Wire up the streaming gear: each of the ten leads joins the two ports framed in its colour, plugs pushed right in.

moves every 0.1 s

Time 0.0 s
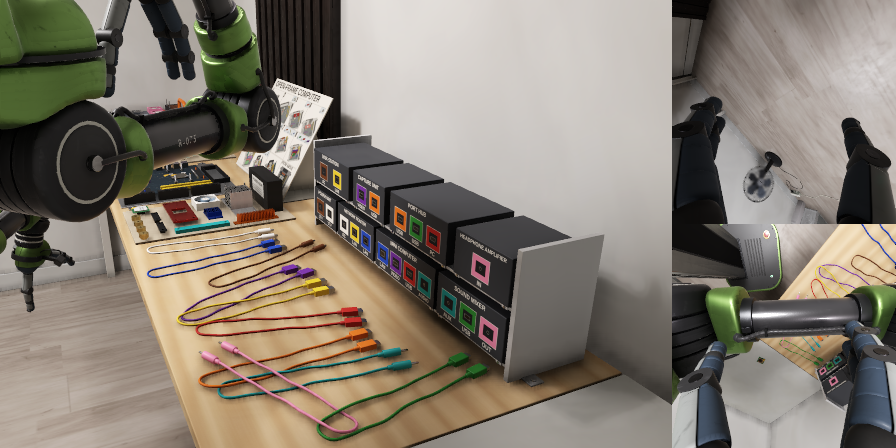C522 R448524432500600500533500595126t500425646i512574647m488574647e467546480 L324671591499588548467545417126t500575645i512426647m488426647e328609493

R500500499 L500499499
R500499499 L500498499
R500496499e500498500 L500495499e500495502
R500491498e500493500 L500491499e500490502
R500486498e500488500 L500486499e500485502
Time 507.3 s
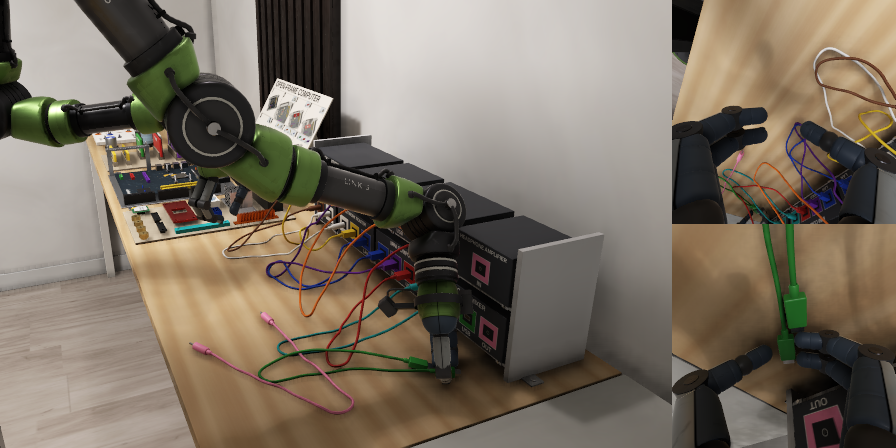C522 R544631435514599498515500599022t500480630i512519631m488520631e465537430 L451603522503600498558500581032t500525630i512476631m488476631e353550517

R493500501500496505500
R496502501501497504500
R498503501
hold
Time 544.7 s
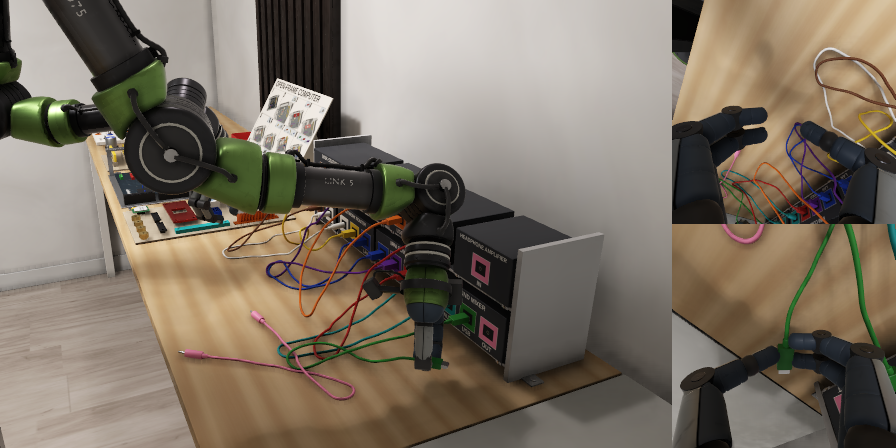C522 R535621426505600499520500598008t500488626i512512630m488514630e454543424 L451603522503600498558500581032t500525630i512476631m488476631e353550517

R494493503
hold
hold
hold
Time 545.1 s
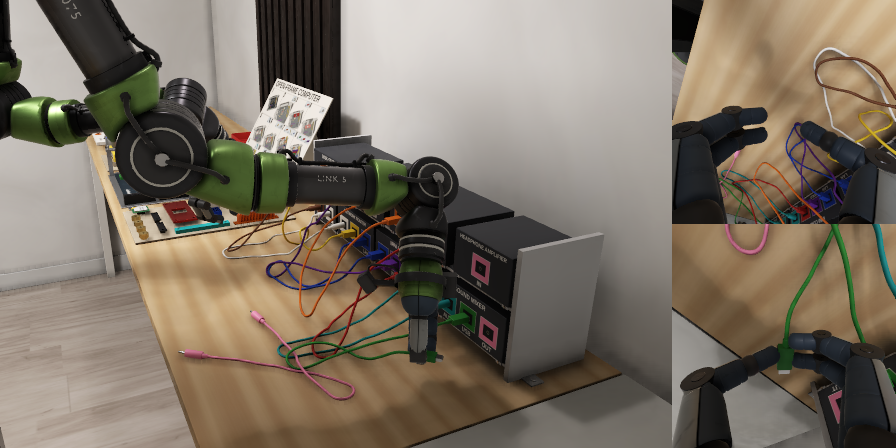C522 R533620427505600499519500598008t500488626i512512630m488514630e452544424 L451603522503600498558500581032t500525630i512476631m488476631e353550517

R495493505500498500500
R489485512501496500500
R481475521501493499500
R475468528502489499500
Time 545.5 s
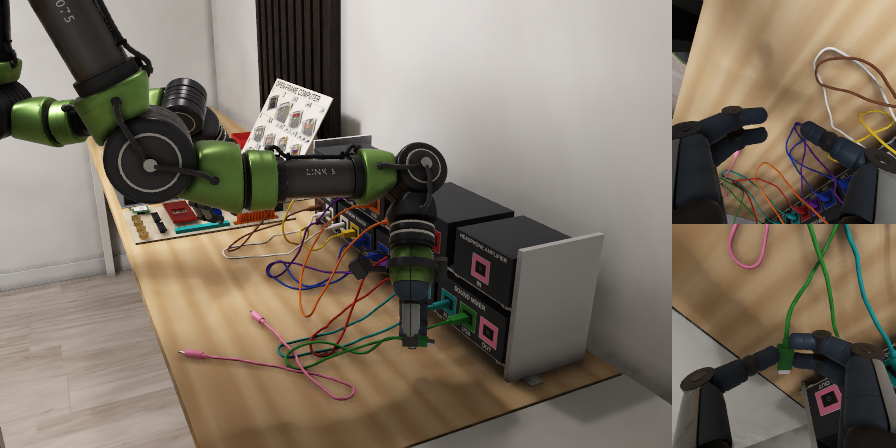C522 R531616430505600500515499599008t500488626i512512630m488514630e448545424 L451603522503600498558500581032t500525630i512476631m488476631e353550517

R471464535503485499500
R470464540504483500500
R471467545504481500500
R473470549504479501500
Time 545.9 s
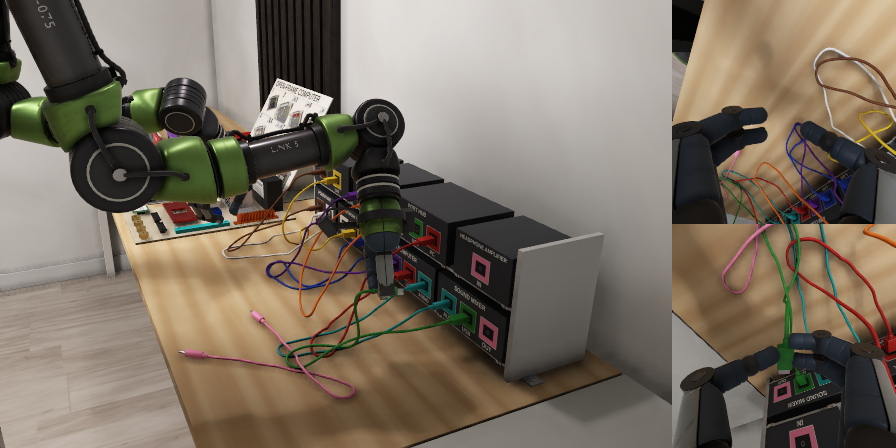C522 R520602445506600505493495600008t500488626i512512630m488514630e438548424 L451603522503600498558500581032t500525630i512476631m488476631e353550517

R474475553504478501500
R477478555504478501500
R479477553504479501500
R485474550505479501500
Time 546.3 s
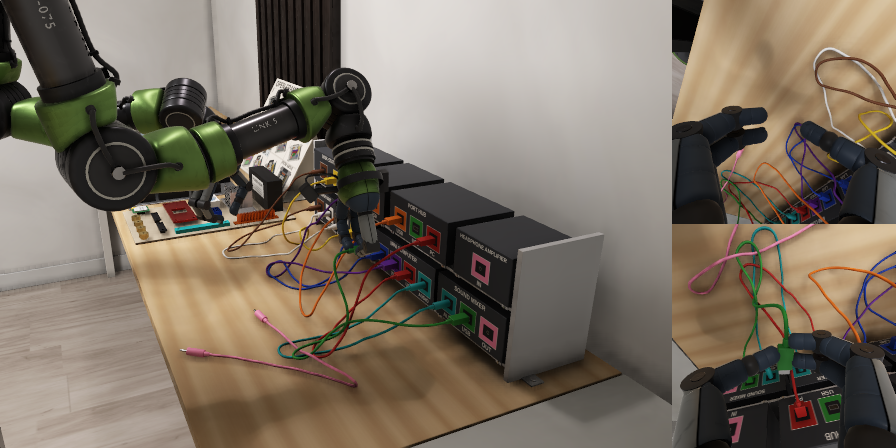C522 R512594464503599510468491594008t500488626i512512630m488514630e434549426 L451603522503600498558500581032t500525630i512476631m488476631e353550517

R505477546505480502500
R525485541504482502500
R535501533503485502500
R534515525502488501500
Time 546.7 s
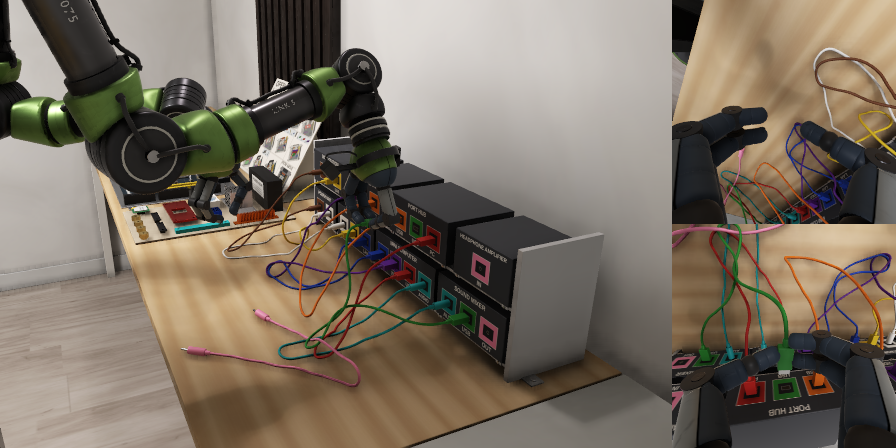C522 R518590477498599514451487586008t500488626i512512630m488514630e442546433 L451603522503600498558500581032t500525630i512476631m488476631e353550517

R527520517
R521517511
R512509506501499499500
hold
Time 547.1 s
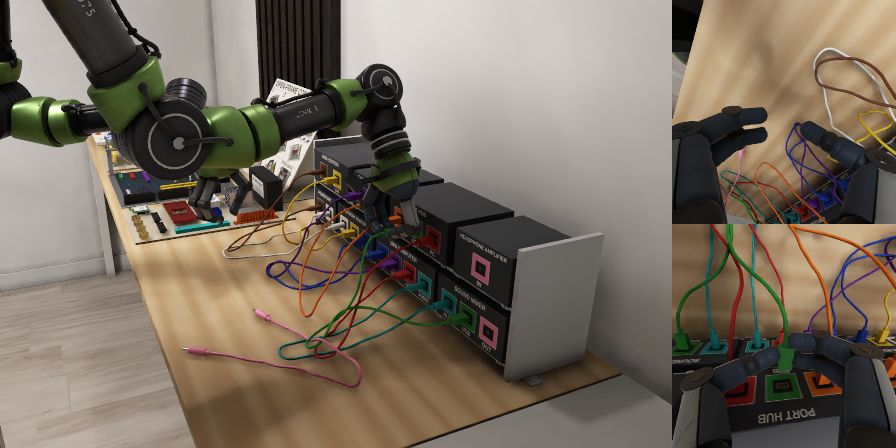C522 R526596482497599515446486583008t500488626i512512630m488514630e448543437 L451603522503600498558500581032t500525630i512476631m488476631e353550517

R501501500
hold
hold
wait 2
R502499501
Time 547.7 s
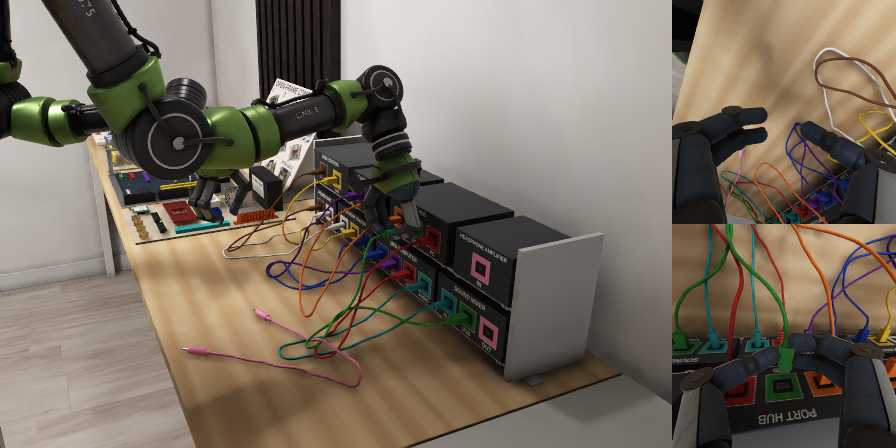C522 R527597482497599515445486583008t500488626i512512630m488514630e448543437 L451603522503600498558500581032t500525630i512476631m488476631e353550517

R505499502500501501500
R508499503
R508499503
R507499503499500501500
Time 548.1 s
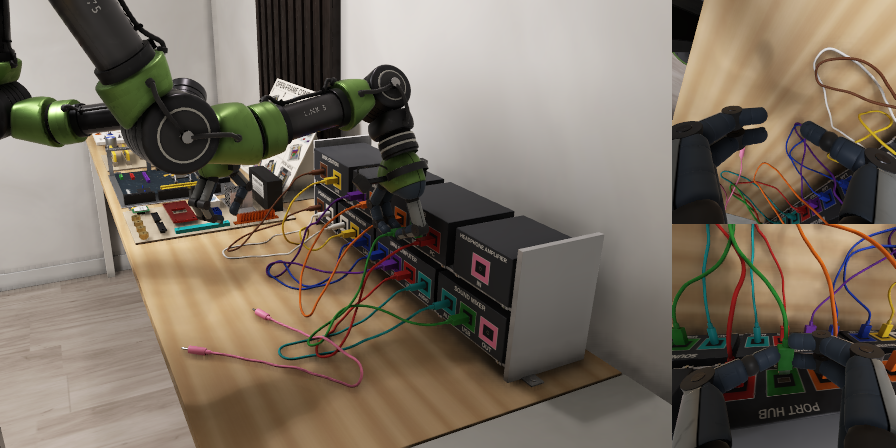C522 R529597483496599515446485583008t500488626i512512630m488514630e451542439 L451603522503600498558500581032t500525630i512476631m488476631e353550517

R506499503
R506498503
R505499502
R505499502
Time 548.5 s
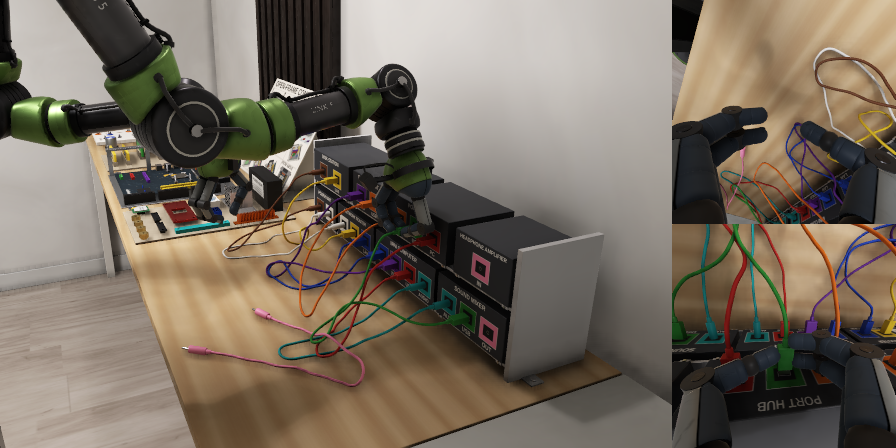C522 R531597484495599514446485583008t500488626i512512630m488514630e453540441 L451603522503600498558500581032t500525630i512476631m488476631e353550517

R505499502
R506499503
R506499503
R506499502
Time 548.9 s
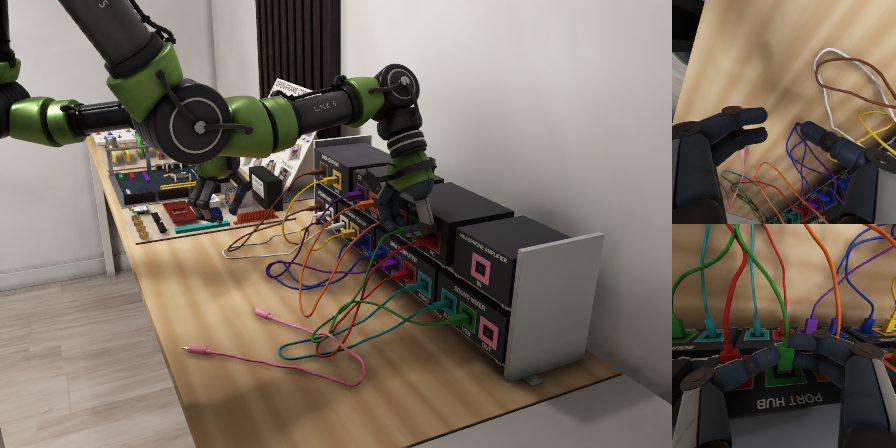C522 R532597484495599514446485583008t500488626i512512630m488514630e455539442 L450603522503600498558500581032t500525630i512476631m488476631e353550517

hold
hold
hold
R506498502t500515491i500486492m500485491
R508498503t500519486i500482489m500481488
